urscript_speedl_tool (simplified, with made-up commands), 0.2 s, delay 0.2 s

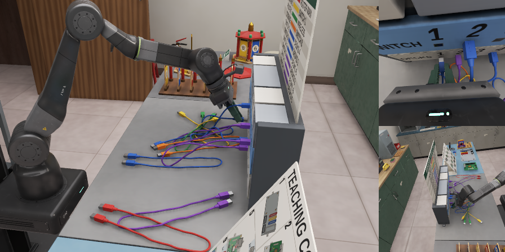R 163 522 1016, 54 84 -8, -15 0 -99, 13. Base. Camera 591, 0 48 88, 100 0 0

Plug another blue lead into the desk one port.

speedl(in_tool([0.023, 0.000, 0.014, 0.00, 0.00, 0.00]), a=5)
rq_move(255)
set_base([0.000, 0.000, 0.00])
